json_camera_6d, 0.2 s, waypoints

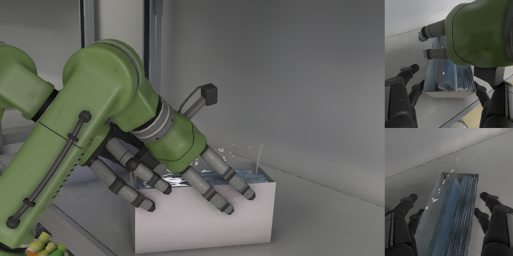R 32 73 654, 53 52 67, 49 46 -74, 122, tips 18 -69 147, 18 69 146, -18 58 148, -18 -59 149. L -65 73 634, 74 57 34, 20 29 -94, 116, tips 18 66 146, 18 -66 146, -18 -52 149, -18 54 149. Camera 335, 4 -97 -26
{"right": {"position": [0.032, 0.073, 0.654], "rotation": [0.696, -0.718, 0.014, 0.487, 0.458, -0.744], "gripper": 0.122, "thumb": [0.018, -0.069, 0.147], "index": [0.018, 0.069, 0.146], "middle": [-0.018, 0.058, 0.148], "ring": [-0.018, -0.059, 0.149]}, "left": {"position": [-0.065, 0.073, 0.634], "rotation": [0.636, -0.765, -0.101, 0.202, 0.291, -0.935], "gripper": 0.116, "thumb": [0.018, 0.066, 0.146], "index": [0.018, -0.066, 0.146], "middle": [-0.018, -0.052, 0.149], "ring": [-0.018, 0.054, 0.149]}}

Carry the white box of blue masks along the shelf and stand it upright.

{"right": {"position": [0.032, 0.075, 0.655], "rotation": [0.693, -0.721, 0.024, 0.495, 0.451, -0.743], "gripper": 0.122, "thumb": [0.018, -0.069, 0.146], "index": [0.018, 0.069, 0.146], "middle": [-0.018, 0.050, 0.149], "ring": [-0.018, -0.052, 0.149]}, "left": {"position": [-0.065, 0.075, 0.635], "rotation": [0.637, -0.764, -0.103, 0.200, 0.292, -0.935], "gripper": 0.116, "thumb": [0.018, 0.066, 0.146], "index": [0.018, -0.066, 0.146], "middle": [-0.018, -0.044, 0.149], "ring": [-0.018, 0.044, 0.149]}}
